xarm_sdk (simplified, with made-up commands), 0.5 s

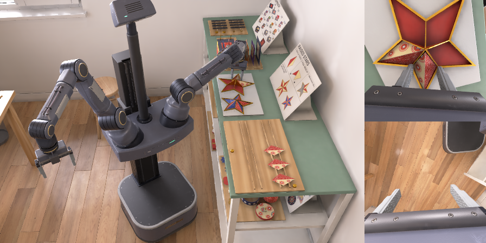R 283 -514 292, 0 0 -100, 0 100 0, 110. L -96 706 33, 8 -9 -99, -78 -63 0, 51. Base. Camera 1306 -501 1355, -64 36 -68, 51 86 -3
right.set_servo_cartesian([282.8, -514.4, 292.4, -180.0, -0.1, 180.0])
right.set_gripper_position(850)
left.set_servo_cartesian([-95.7, 706.1, 33.5, -179.8, -6.8, -50.9])
left.set_gripper_position(398)
base.move(0.0, 0.0, 0.0)

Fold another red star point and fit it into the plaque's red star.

right.set_servo_cartesian([282.7, -514.0, 292.6, -180.0, -0.1, 180.0])
left.set_servo_cartesian([-93.6, 705.4, 51.1, -179.8, -6.6, -51.1])
left.set_gripper_position(630)
base.move(0.0, -0.1, 0.0)
